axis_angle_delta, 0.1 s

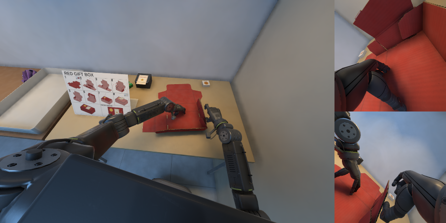R 548 -85 926, 54 29 -79, 70 37 61, 28, tips 13 12 90, 13 68 91, 5 37 63, -8 34 55, -18 33 50. L 578 71 794, 1 1 -100, -73 68 0, 81, tips 13 11 103, 18 -89 104, 3 -91 105, -11 -90 102, -24 -88 86. Base. Head 16 54. Camera 117 21 1474, 56 16 -81, 28 -96 0

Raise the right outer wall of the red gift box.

right position: -0.2 1.2 -0.8; rotation: 0.50 0.70 0.51 0.2; gripper: 2.9; thumb: 0.1 -0.2 0.0; middle: 0.0 0.0 0.0; ring: 0.0 0.0 0.1; little: 0.1 0.0 0.1
left position: -0.6 0.2 -1.8; rotation: 0.55 0.82 -0.12 4.4; gripper: 7.3; thumb: 0.0 -0.1 0.0; index: 0.0 0.0 0.0; middle: 0.4 1.3 0.4; ring: 0.0 0.0 0.0
base: 0.0 0.0 0.0
